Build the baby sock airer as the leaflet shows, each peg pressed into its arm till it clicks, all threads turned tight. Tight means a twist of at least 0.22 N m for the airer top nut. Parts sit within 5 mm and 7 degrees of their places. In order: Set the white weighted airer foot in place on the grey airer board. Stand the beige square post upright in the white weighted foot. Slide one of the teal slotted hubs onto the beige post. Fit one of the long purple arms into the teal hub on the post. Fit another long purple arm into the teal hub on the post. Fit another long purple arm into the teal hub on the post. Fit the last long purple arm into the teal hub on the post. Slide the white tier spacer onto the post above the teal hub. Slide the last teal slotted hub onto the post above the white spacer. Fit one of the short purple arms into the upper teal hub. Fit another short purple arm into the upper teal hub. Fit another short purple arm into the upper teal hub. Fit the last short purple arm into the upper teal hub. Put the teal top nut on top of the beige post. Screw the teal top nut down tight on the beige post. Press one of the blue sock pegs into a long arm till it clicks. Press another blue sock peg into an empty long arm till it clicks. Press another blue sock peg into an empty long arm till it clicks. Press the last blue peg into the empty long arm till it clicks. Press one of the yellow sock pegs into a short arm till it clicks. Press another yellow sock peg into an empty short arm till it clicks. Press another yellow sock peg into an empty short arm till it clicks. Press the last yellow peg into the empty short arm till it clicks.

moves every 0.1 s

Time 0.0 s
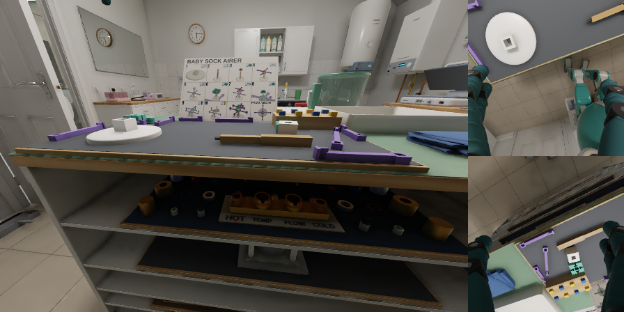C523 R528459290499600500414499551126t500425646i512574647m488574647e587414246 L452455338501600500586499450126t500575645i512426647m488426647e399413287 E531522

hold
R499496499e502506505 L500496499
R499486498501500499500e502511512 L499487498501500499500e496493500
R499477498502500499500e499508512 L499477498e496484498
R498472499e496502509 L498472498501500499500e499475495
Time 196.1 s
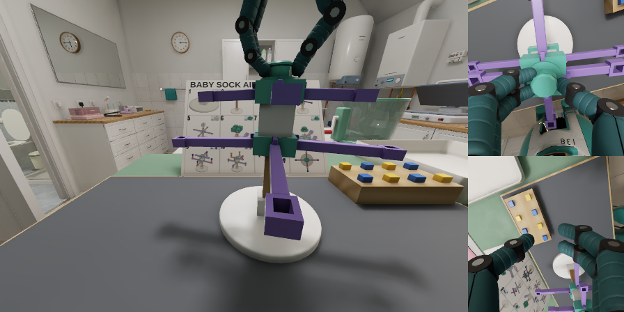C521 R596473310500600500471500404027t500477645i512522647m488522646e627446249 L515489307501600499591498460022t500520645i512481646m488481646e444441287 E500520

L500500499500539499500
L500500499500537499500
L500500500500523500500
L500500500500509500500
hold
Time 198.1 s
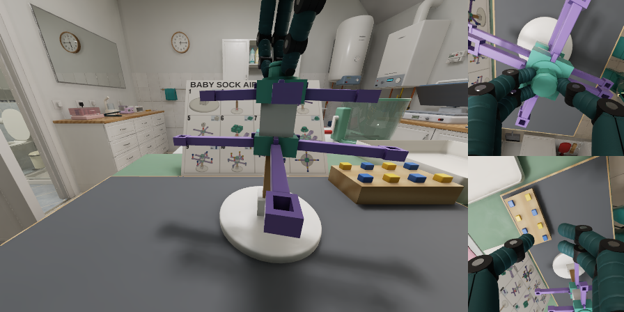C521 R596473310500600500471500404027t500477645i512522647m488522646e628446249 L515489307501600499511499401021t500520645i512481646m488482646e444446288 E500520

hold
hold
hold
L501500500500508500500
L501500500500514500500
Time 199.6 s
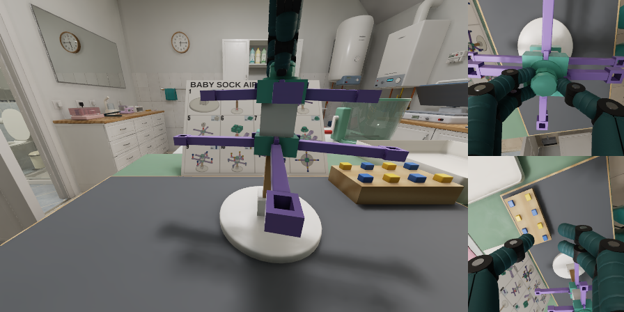C521 R596473310500600500471500404027t500477645i512522647m488522646e628446249 L515489307501600499478499402022t500520645i512480646m488482646e444447289 E500520

R502506504500511500500 L501500500500497500500t500483494i500515495m500512496
R503513508500523500500 L501500500500494500500t500494498i500505499m500504499
R504520511500533500500 L501500500499496500500t500501500i500499500m500499500
R505523513501540500500e500503502 Lt500502500i500498500m500498500
R505524514501543500500 L500500500t500503500i500497500m500497500
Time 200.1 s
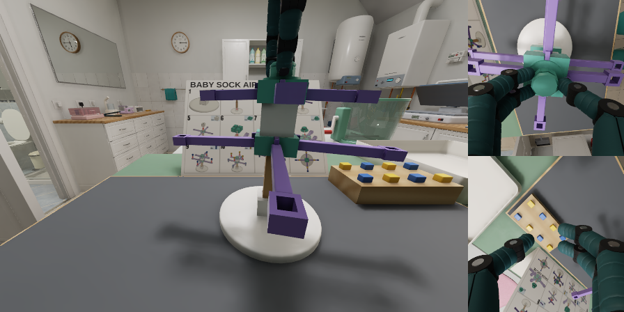C521 R598481314500600500431500427027t500477645i512522647m488522646e627448251 L515488307502600498484498401026t500522645i512479647m488480646e444447289 E500520

R505523514501544500500 L499498500500500500500t500503500i500496500m500496500
R505524514500544500500 L495489500500496500500t500510500i500491500m500489500e496490497
R505525515500544500500 L487481500500489500500t500508500e489479494
R505524514501544500500 L471483501500476501500m500493500e473477492
R504525514500544500500 L456491501500464501500e459485492
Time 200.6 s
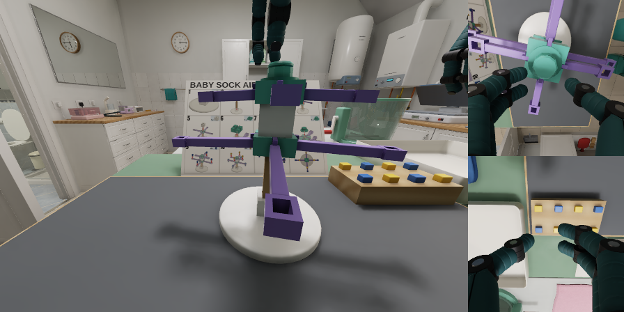C521 R601494322500600500400500501027t500477645i512522647m488522646e626451254 L509483307501600499503499400045t500531645i512470647m488470646e438440286 E500520

R504524514500544500500 L449495501500458500500e452491491
R504524514501544500500 L448496501500456500500e452493488
R505525514501544500500 L448497501499456501500e456494486
R506522514501544500500 L449494501499456501500e457493482
R505524514500544500500 L449495501499456501500e459495480
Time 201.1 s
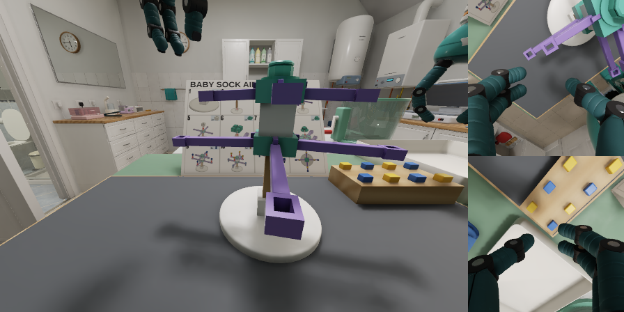C521 R603507330499600500434499575027t500477645i512522647m488522646e624456259 L481480307501600499575499433046t500532645i512469647m488469646e413436279 E500520

R505525514500543500500 L449496501500456501500e462495478
R504523513500540500500 L449496501500456501500e463495475
R504522511500535499500 L449497501500456501500e465497474
R503521508501524499500 L449496501500456501500e469497474
R501518505501514500500 L449495501500457500500
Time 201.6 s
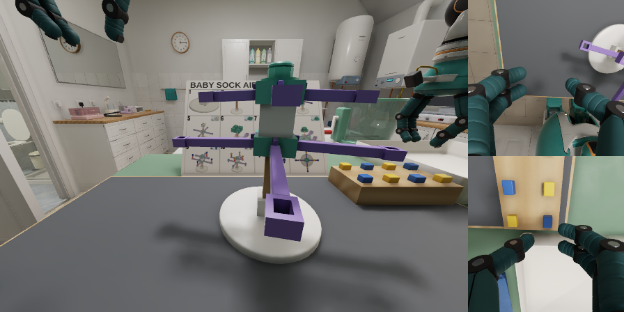C521 R605520336500600500495500600027t500477645i512522647m488522646e621461264 L453478308501600500599499510046t500532645i512469647m488469646e393434265 E500520

R501512501 L449495501500457500500
L449495501500456501500
L449495501500456501500
R500500500500500500500 L449495501500457501500
L450496501500458500500
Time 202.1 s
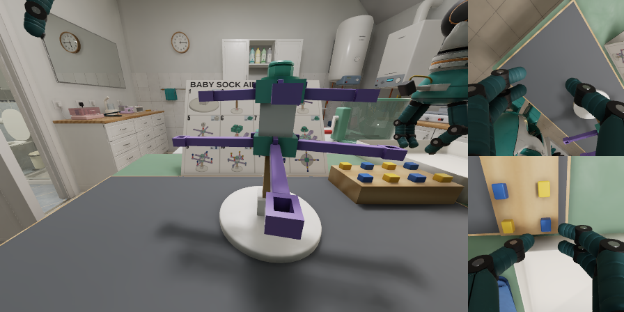C521 R606523337500600500500500600027t500477645i512522647m488522646e621462264 L425475308501600501560499580046t500532645i512469647m488469646e380435251 E500520

L453496501500460500500e488501479
L460496501500466501500e492499484
R500499500 L469497500500473501500
L483500500500485501500
L495498501500495500500
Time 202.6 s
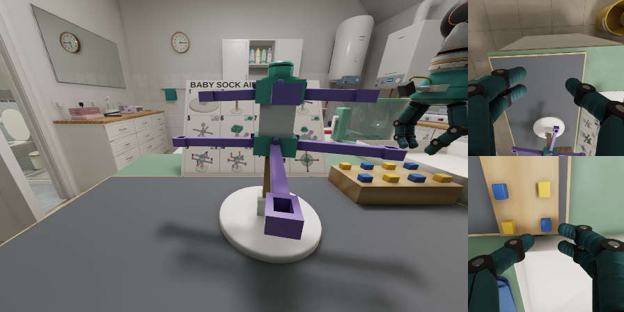C521 R606523337500600500500500600027t500477645i512522647m488522646e621462264 L406474308500600501508499600046t500532645i512469647m488469646e375436243 E500520

hold
L501501500
R500503500
R500513500
R499523499
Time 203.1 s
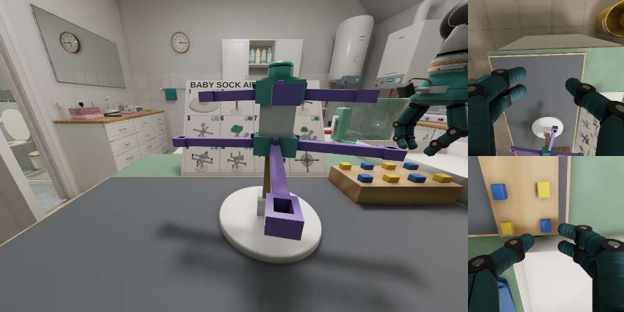C521 R606525337500600500500500600027t500477645i512522647m488522646e621463264 L406474308501600500508500600046t500532645i512469647m488469646e375436243 E500520

R499526500
R500521500
R500512500
hold
hold
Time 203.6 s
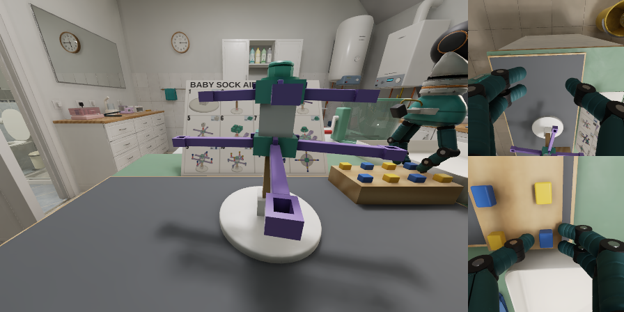C521 R605534337500600500500500600027t500477645i512522647m488522646e621467264 L406474308501600500508500600046t500532645i512469647m488469646e375436243 E500520

hold
Rt500504500i500495500m500496500
hold
Rt500504500i500495500m500496500
Rt500504500i500495500m500496500
Rt500504500i500495500m500496500
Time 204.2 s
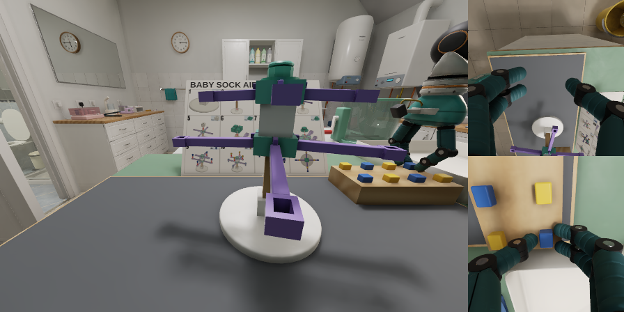C521 R605533337500600500500500600017t500482645i512516647m488517646e621467264 L406474308501600500508500600046t500532645i512469647m488469646e375436243 E500520

Rt500504500i500495500m500496500
Rt500501500i500495500m500496500
Ri500499499m500499500
Rt500509497i500493497m500494498
Rt500519492i500486494m500487495
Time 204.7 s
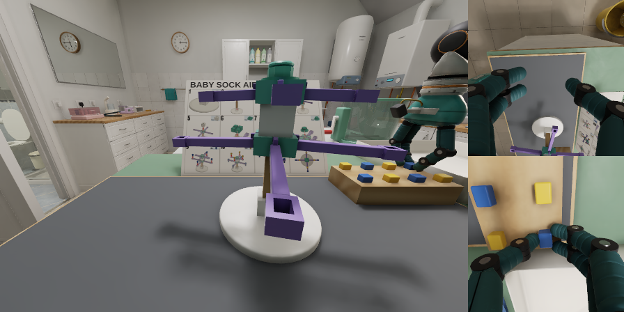C521 R605533337500600500500500600011t500485645i512513647m488514646e621467264 L406474308501600500508500600046t500532645i512469647m488469646e375436243 E500520

Rt500524488i500482492m500483492
Rt500522488i500481491m500483492
R500497500t500522488i500480491m500482492
R500490500t500522489
R500480500
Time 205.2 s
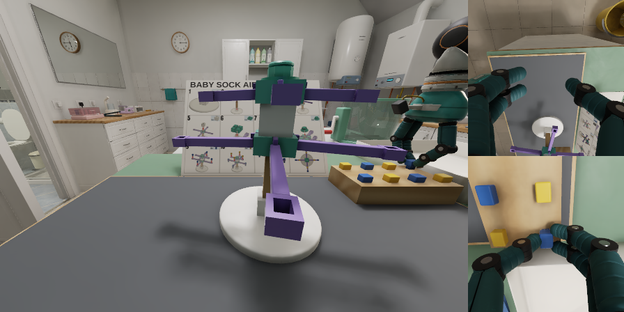C521 R605532337500600500500500600009t500487645i512513646m488514646e621466264 L406474308501600500508500600046t500532645i512469647m488469646e375436243 E500520

R500472500e499484500
R492469501499505500500e496483502
R478470502499515499500e492488507
R462475504499524499500e487492513
R452479506499530499500e482492518
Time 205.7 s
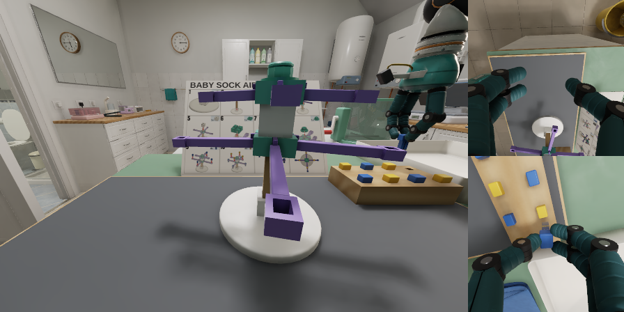C521 R594515338500600499526501597009t500487645i512513646m488514646e618460267 L406474308501600500508500600046t500532645i512469647m488469646e375436243 E500520

R447483507499534499500e477493521
R445483507499535499500e474493522
R445482506499535499500e471492522
R446485505499535498500e468493522
R446483506500536498500e465491521
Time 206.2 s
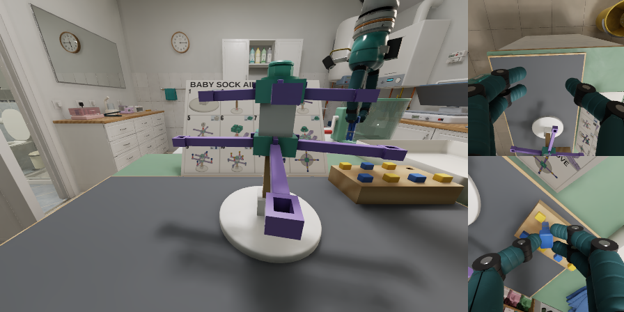C521 R564506341502600496579501561009t500487645i512513646m488514646e603456278 L406474308501600500508500600046t500532645i512469647m488469646e375436243 E500520

R446484507500536498500
R446484506499535498500
R446483506500535498500
R449485506500533498500
R454487505500530498500
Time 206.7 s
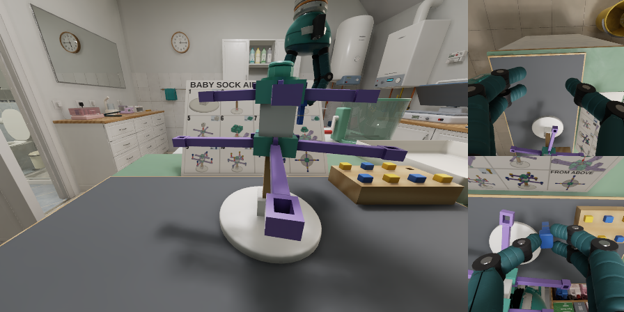C521 R538498344502600494600498508009t500487645i512513646m488514646e580451288 L406474308501600500508500600046t500532645i512469647m488469646e375436243 E500520

R464493504500524498500
R476501502501515499500
R488506501501508499500e489499502
R496504501500503500500
hold
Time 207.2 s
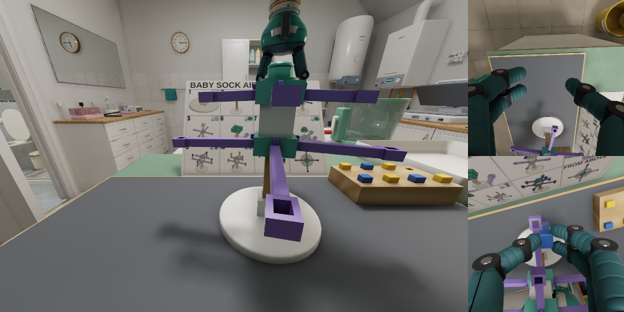C521 R526498345503600493598496481009t500487645i512513646m488514646e569450290 L406474308501600500508500600046t500532645i512469647m488469646e375436243 E500520

hold
hold
R497500500501500500500
R493499500
R491499500501500501500
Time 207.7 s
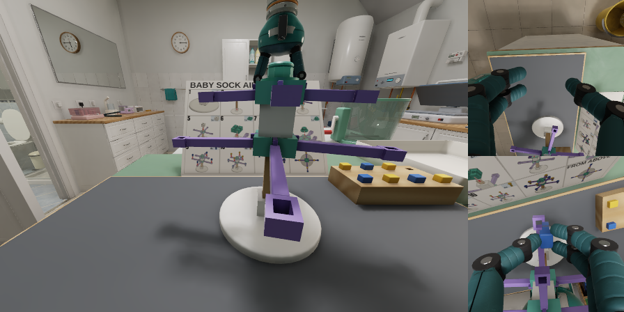C521 R524498345502600494598497481009t500487645i512513646m488514646e568450290 L406474308501600500508500600046t500532645i512469647m488469646e375436243 E500520

R491499500502500501500
R495502500
R498503500
R500504500
R500503500
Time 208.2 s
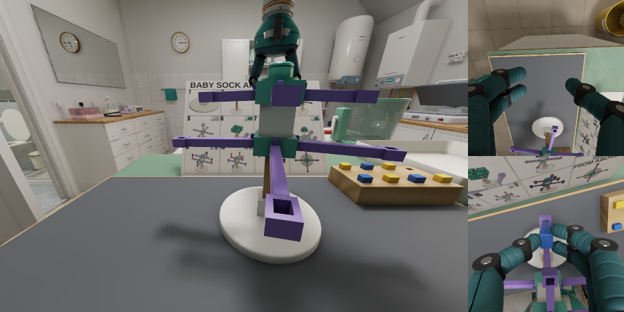C521 R522499345502600496598498481009t500487645i512513646m488514646e568451290 L406474308501600500508500600046t500532645i512469647m488469646e375436243 E500520

R500503500
R500504500
R500504499
R500503499
hold
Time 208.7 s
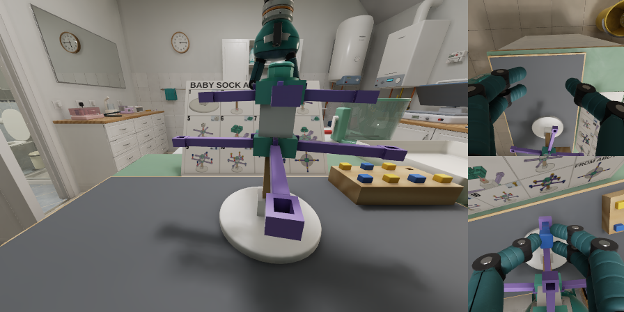C521 R522501345502600496598498481009t500487645i512513646m488514646e568452290 L406474308501600500508500600046t500532645i512469647m488469646e375436243 E500520

R500501500
hold
hold
R500505500
R500511500500500499500
R499514500500499499500
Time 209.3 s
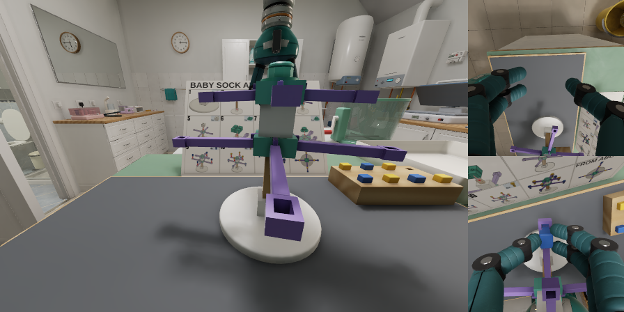C521 R522504345503600496598497481009t500487645i512513646m488514646e569453290 L406474308501600500508500600046t500532645i512469647m488469646e375436243 E500520

R497514500500498500500
R496512500501498500500
R497509500501498500500
R498507502498498501500
R500508504496499501500
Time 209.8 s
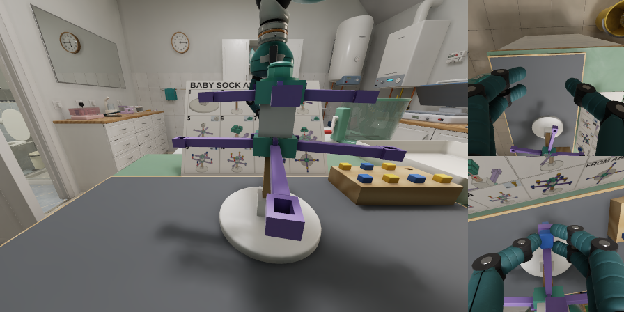C521 R521510345502600494599497485009t500487645i512513646m488514646e568457291 L406474308501600500508500600046t500532645i512469647m488469646e375436243 E500520

R500509504496500501500
R501510503496500500500
R500511501497500500500
R500512501497500500500
R500511500
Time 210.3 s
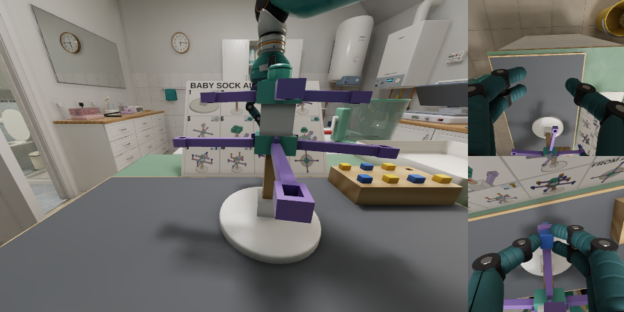C521 R521513347501599489599497485009t500487644i512513646m488514646e562460292 L406474308501600500508500600046t500532645i512469647m488469646e375436243 E500520

R501508499
R501502498501500499500
R500496497503500499500
R500491495505500499500 L500498500
R500489494507500499500e518487497
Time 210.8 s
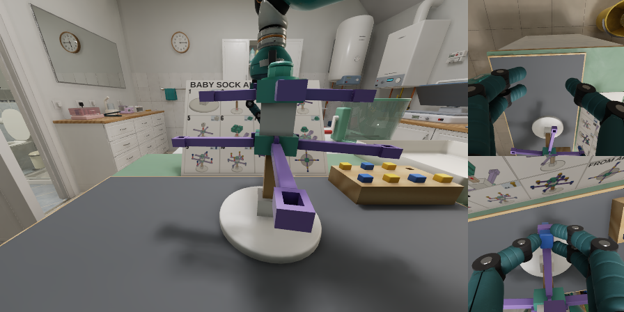C521 R521510345502600494599497485009t500487645i512513646m488513646e565458291 L406474308501600500508500600046t500532645i512469647m488469646e375436243 E500520

R500490495
R500493498t500519491i500482492m500483493
R500496500t500514494i500485495m500487495
hold
Ri500485494
R500500500t500515493
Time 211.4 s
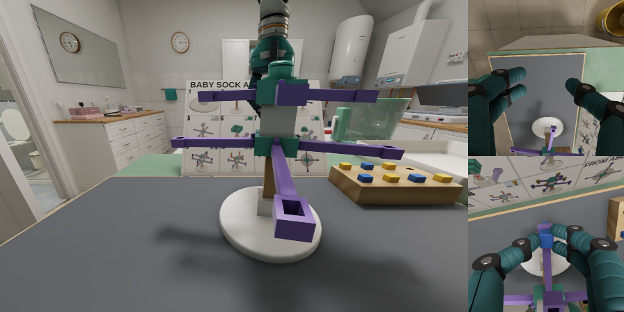C521 R521508345503600497599497485010t500486645i512513647m488514646e568455291 L406474308501600500508500600046t500532645i512469647m488469646e375436243 E500520

Rt500512495i500489496m500490496
R500502500t500504499i500496499m500497499
R500504500t500499500i500501500m500501500
R500504500t500498500i500502500m500502500
Rt500497500i500503500m500503500
Rt500496500i500504500m500504500
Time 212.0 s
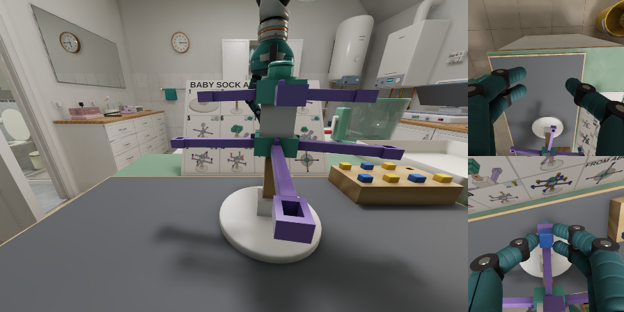C521 R521509345503600497599497485015t500483645i512515647m488516647e568455291 L406474308501600500508500600046t500532645i512469647m488469646e375436243 E500520

R501498500t500494500i500507500m500506500
R504489499500497500500
R510479497500493500500
R524476492500483501500
R539477488500474501500
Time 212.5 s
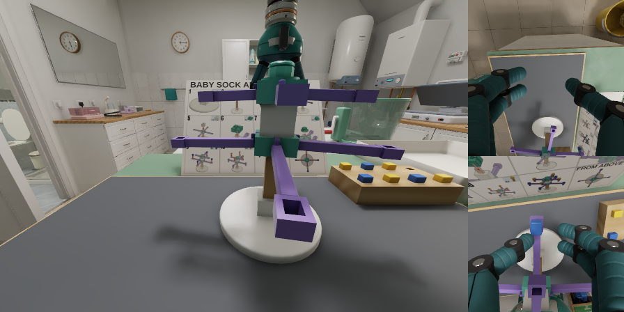C521 R526501343503600497600497498027t500477646i512522647m488522647e574452289 L406474308501600500508500600046t500532645i512469647m488469646e375436243 E500520

R547480485499468501500
R549484484499466501500e546492482
R549495484499466502500i500500499e546497480
R548507484499466501500e544504478
R547517485499467501500
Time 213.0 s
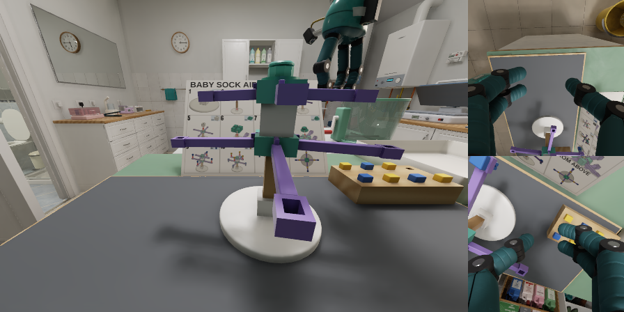C521 R552497335502600499582499557027t500477645i512522646m488522647e599450280 L406474308501600500508500600046t500532645i512469647m488469646e375436243 E500520

R546522486500468501500
R546527485500469501500
R545526485500469501500
R545525485500469501500
R544525486500469500500
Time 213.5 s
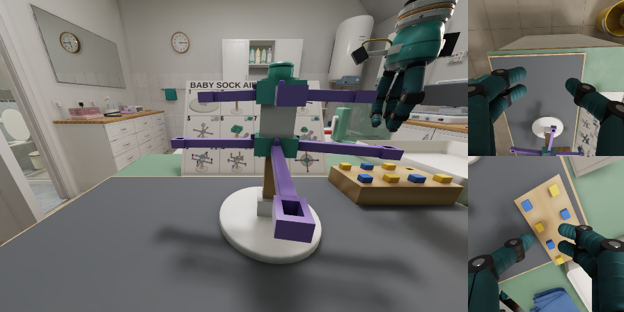C521 R577510327500600500537500593027t500477645i512522646m488522647e619457265 L406474308501600500508500600046t500532645i512469647m488469646e375436243 E500520

R540524487500472500500
R534522489500476500500e517502478
R523520493500484500500
R512517496500492500500
R504510499500497500500
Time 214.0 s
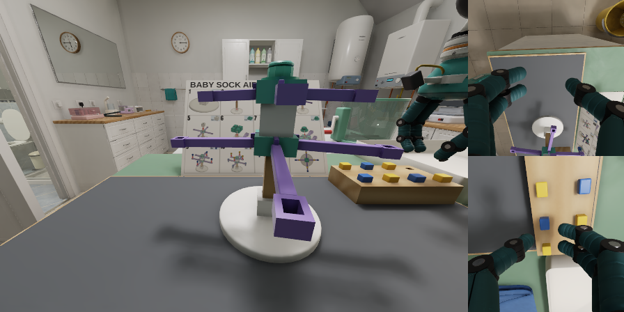C521 R593521322500600501501499600027t500477645i512522646m488522647e627459256 L406474308501600500508500600046t500532645i512469647m488469646e375436243 E500520

R501503500
hold
hold
R499514500499500500500
R499526499
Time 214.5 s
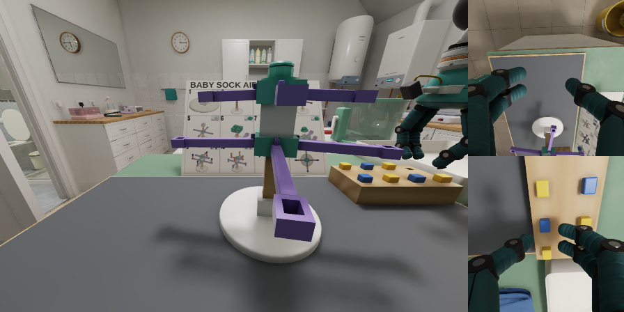C521 R593526322500600500500500600027t500477645i512522646m488522647e627460256 L406474308501600500508500600046t500532645i512469647m488469646e375436243 E500520

R499528499
R499521500
R499512500
hold
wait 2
Rt500505500i500496500m500495500
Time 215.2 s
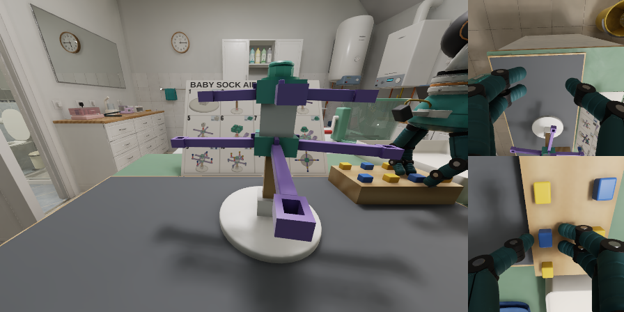C521 R593534322500600500500500600027t500477645i512522646m488522647e627464257 L406474308501600500508500600046t500532645i512469647m488469646e375436243 E500520

hold
Rt500505500i500496500m500495500
Rt500505500i500496500m500495500
Rt500505500i500496500m500495500
Rt500505500i500496500m500495500
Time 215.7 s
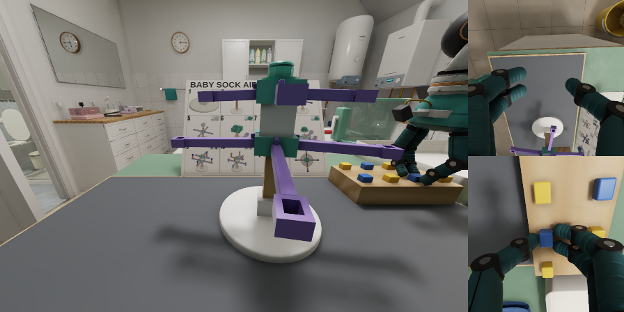C521 R593533322500600500500500600014t500484646i512516646m488515647e627464257 L406474308501600500508500600046t500532645i512469647m488469646e375436243 E500520

Rt500499500i500496500m500499500
Rt500499499i500496500
R500501500t500510496i500495498m500492497
Rt500521491i500490495m500486494
Rt500527487i500484493m500481492
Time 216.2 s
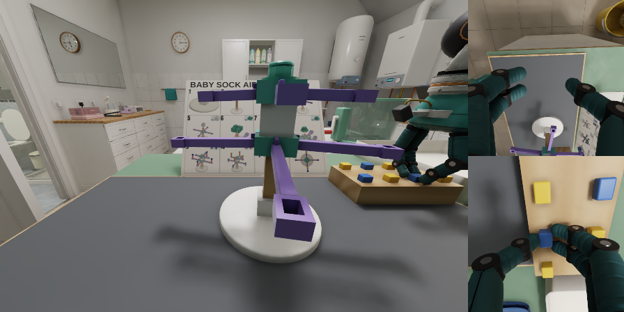C521 R593534322500600500500500600011t500486645i512514646m488514647e627464257 L406474308501600500508500600046t500532645i512469647m488469646e375436243 E500520

Rt500524487i500483492m500480491
R500496500t500523488
R500490500
R501481500
R501472500
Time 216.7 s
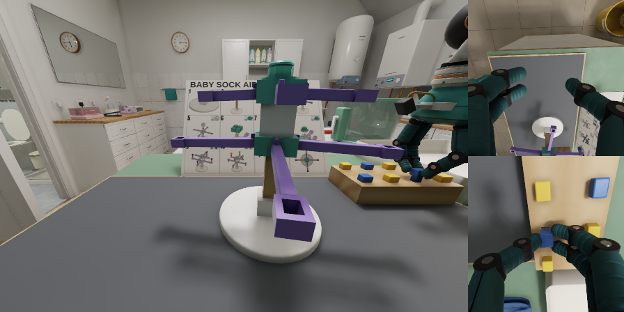C521 R593529322500600500500500600009t500487645i512514646m488514647e627462256 L406474308501600500508500600046t500532645i512469647m488469646e375436243 E500520

R497467499499493501500
R493465497499480501500
R490467494500468500500e499486498
R487470492500460500500e499487498
R485473491499456501500e498491500
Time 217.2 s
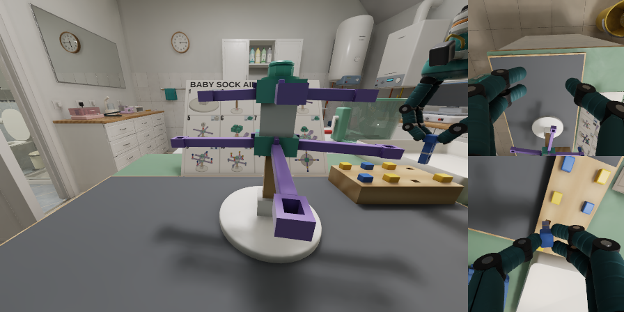C521 R589511319500600500458500591009t500487645i512514646m488514647e627455255 L406474308501600500508500600046t500532645i512469647m488469646e375436243 E500520

R485474491499454501500e498493501
R485474491500454501500e497493502
R485475491500455501500e497494502
R484475491500455502500e496493503
R482482489499454501500
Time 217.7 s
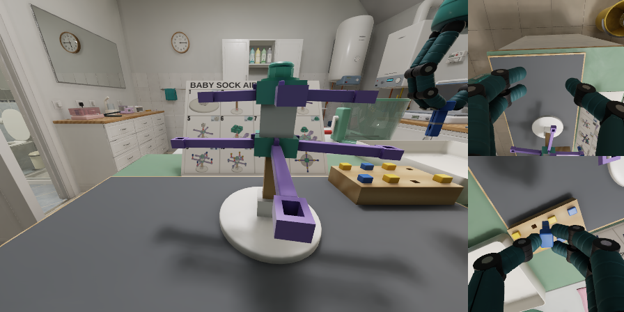C521 R580498314498600499404498528009t500487645i512514646m488514647e625452256 L406474308501600500508500600046t500532645i512469647m488469646e375436243 E500520

R478488487500454501500
R476493486500455502500
R474498484500455502500
R473500483501455502500
R473500483501455502500e495500507
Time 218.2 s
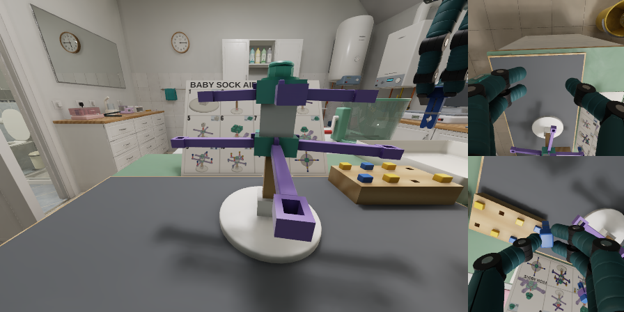C521 R567494306497600498416496446009t500487645i512514646m488514647e623453259 L406474308501600500508500600046t500532645i512469647m488469646e375436243 E500520

R473500484501455502500e493500509
R474500485501457502500e492502510
R477500486501461502500
R482504488500470501500
R488509492500481501500
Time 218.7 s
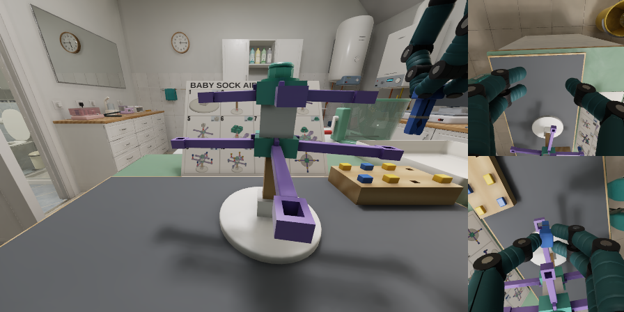C521 R554495298496600497475496403009t500487645i512514646m488514647e620454264 L406474308501600500508500600046t500532645i512469647m488469646e375436243 E500520

R494509497500490501500
R498505499
R499501500500499500500
hold
hold
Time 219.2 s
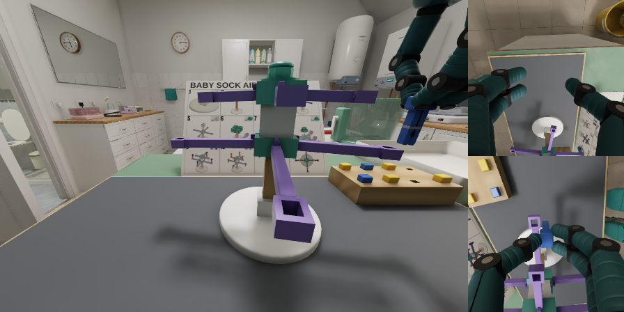C521 R552497297496600497484496401009t500487645i512514646m488514647e619456265 L406474308501600500508500600046t500532645i512469647m488469646e375436243 E500520

E494500
E479500
E465500
E465500
hold
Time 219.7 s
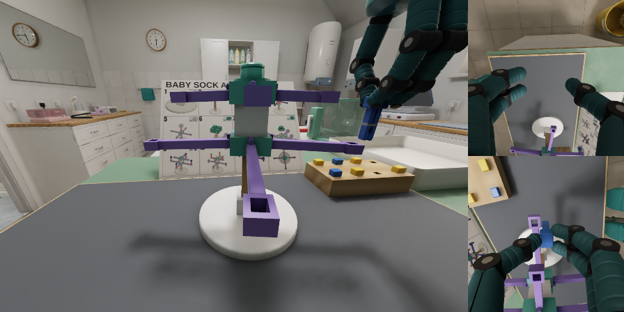C521 R543497303496600496497496400009t500487645i512514646m488514647e613456279 L397474296501600500495500600046t500532645i512469647m488469646e374436227 E493520

hold
hold
hold
hold
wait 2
R500501504500500501500
